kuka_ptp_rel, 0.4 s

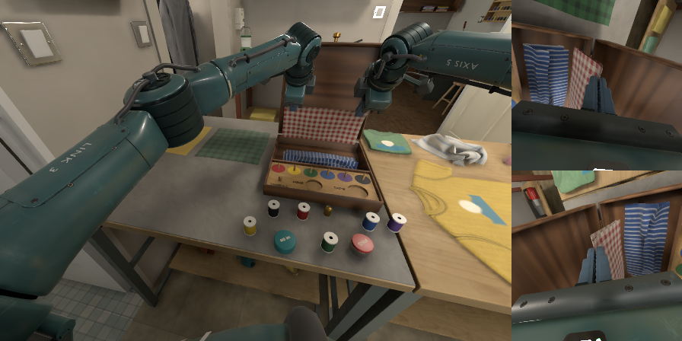R joints 113 20 -112 57 -86 61 129, 709 -164 182, 59 1 -81, -81 0 -59, 2. L joints 101 -2 -85 37 69 -74 -50, 714 26 182, 59 1 -80, 80 -2 59, 2. Torso joints 250. Base. Head 12 38. Camera 114 18 390, 77 16 -61, 21 -98 0

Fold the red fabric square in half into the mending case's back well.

R: PTP_REL {A1 -2.34, A2 -0.91, A3 -0.72, A4 -2.60, A5 -2.53, A6 -4.43, A7 0.26}
R: GRIP(0.9)
L: PTP_REL {A1 -1.70, A2 -3.95, A3 -0.17, A4 -7.90, A5 -1.68, A6 5.44, A7 -2.69}
L: GRIP(1.0)
